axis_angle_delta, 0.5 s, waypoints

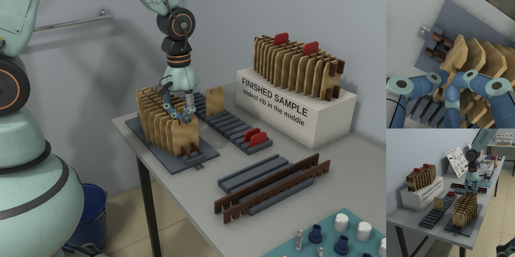R 350 -127 130, -1 -3 -100, 26 97 -3, 1, tips 0 -11 146, 6 5 144, -4 5 145. Base. Camera -194 -730 579, 59 62 -52, 70 -71 -5

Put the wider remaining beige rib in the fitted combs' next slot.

position: 0.0 -0.1 -0.6; rotation: 0.77 -0.63 -0.01 0.5; gripper: 1.5; thumb: 0.0 2.2 -1.3; index: -2.0 -1.3 -1.6; middle: 2.2 -1.5 -1.9
